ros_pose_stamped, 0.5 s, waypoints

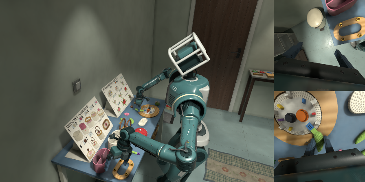R 368 -407 32, 0 -1 -100, 18 98 -1, 29. L 426 417 189, 28 13 -95, -70 -65 -30, 110. Base. Camera 256 1146 1003, 8 -89 -45, -100 -10 2
right_pose: {position: {x: 0.3684, y: -0.4075, z: 0.0321}, orientation: {x: 0.092, y: 0.996, z: -0.004, w: 0.001}}
right_gripper: {position: 0.0289}
left_pose: {position: {x: 0.4257, y: 0.4170, z: 0.1887}, orientation: {x: -0.902, y: 0.403, z: -0.103, w: 0.118}}
left_gripper: {position: 0.1100}
base: {forward: 0.0000, left: 0.0000, turn_left: 0.000}

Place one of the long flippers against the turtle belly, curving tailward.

right_pose: {position: {x: 0.3678, y: -0.4069, z: 0.0253}, orientation: {x: 0.096, y: 0.995, z: -0.004, w: 0.002}}
right_gripper: {position: 0.0001}
base: {forward: 0.0002, left: 0.0002, turn_left: 0.000}
